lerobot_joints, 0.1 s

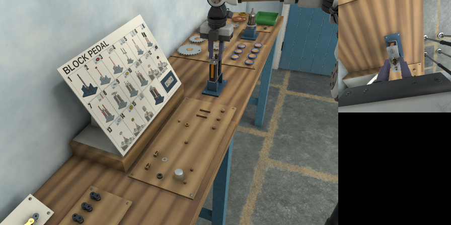R joints 85 100 -92 95 100 -87 98, 667 -327 141, 0 0 -100, -100 -2 0, 26. Torso joints 688. Camera 354 623 643, 39 -69 -61, -89 -45 -7
{"j1.pos": 84.9, "j2.pos": 100.4, "j3.pos": -92.1, "j4.pos": 94.6, "j5.pos": 100.1, "j6.pos": -87.1, "j7.pos": 98.0, "grip.pos": 24, "t1.pos": 687.8}

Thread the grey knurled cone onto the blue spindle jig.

{"j1.pos": 85.0, "j2.pos": 100.9, "j3.pos": -91.4, "j4.pos": 94.4, "j5.pos": 100.6, "j6.pos": -87.8, "j7.pos": 97.9, "grip.pos": 30, "t1.pos": 687.9}
